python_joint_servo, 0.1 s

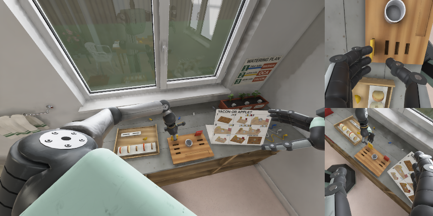R joints 66 67 -42 116 -71 23 146, 514 -186 1295, 21 72 -66, 98 -10 19, 126, tips 0 -75 145, 23 74 147, 0 74 147, -23 74 147. L joints 43 39 -60 91 -72 -32 163, 526 183 901, 15 -16 -98, -75 -66 -1, 28, tips 0 23 145, 23 -21 146, 0 -23 146, -23 -23 146. Torso joints 908. Base. Head 31 46. Camera 124 41 1636, 59 36 -72, 52 -85 0
right.servo_j([1.145, 1.169, -0.741, 2.017, -1.242, 0.405, 2.541])
right.gripper.move(0.126)
right.move_thumb(0.000, -0.075, 0.145)
right.move_index(0.023, 0.074, 0.147)
right.move_middle(0.000, 0.074, 0.147)
right.move_ring(-0.023, 0.074, 0.147)
left.servo_j([0.749, 0.686, -1.041, 1.580, -1.248, -0.566, 2.847])
left.gripper.move(0.028)
left.move_thumb(0.000, 0.023, 0.145)
left.move_index(0.023, -0.021, 0.146)
left.move_middle(0.000, -0.023, 0.146)
left.move_ring(-0.023, -0.023, 0.146)
torso.move(0.908)
base.move(0.000, 0.000, 0.000)
head.move(0.548, 0.804)

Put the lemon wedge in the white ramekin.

right.servo_j([1.145, 1.168, -0.742, 2.017, -1.242, 0.404, 2.541])
left.servo_j([0.668, 0.817, -0.996, 1.666, -1.187, -0.534, 2.842])
left.gripper.move(0.025)
left.move_thumb(0.000, 0.021, 0.145)
left.move_index(0.023, -0.020, 0.146)
left.move_middle(0.000, -0.021, 0.146)
left.move_ring(-0.023, -0.021, 0.146)
